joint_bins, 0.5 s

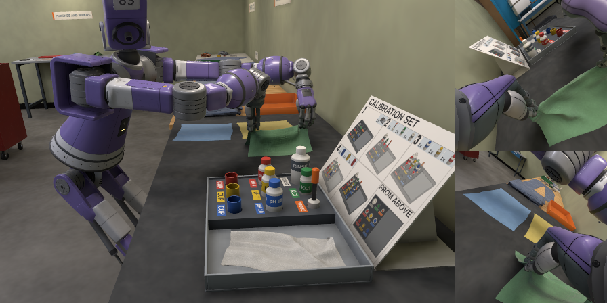R joints 112 0 -82 69 105 -67 -44, 475 184 96, 0 0 -100, -30 95 0, 0, tips 14 38 125, 21 51 126, 1 52 126, -13 47 121. L joints 112 31 -69 32 108 -81 -72, 663 258 97, 0 0 -100, -34 94 0, 0, tips 15 -44 124, 23 -50 126, 7 -51 125, -13 -47 122. Torso joints 386. Base. Camera 773 -1040 480, -29 89 -36, 95 30 -3

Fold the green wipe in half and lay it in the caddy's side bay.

140 129 131 131 136 122 134 0 128 128 128 128 128 128 128 128 128 128 128 128 138 129 130 133 126 119 136 0 128 128 128 128 128 128 128 128 128 128 128 128 129 128 128 128
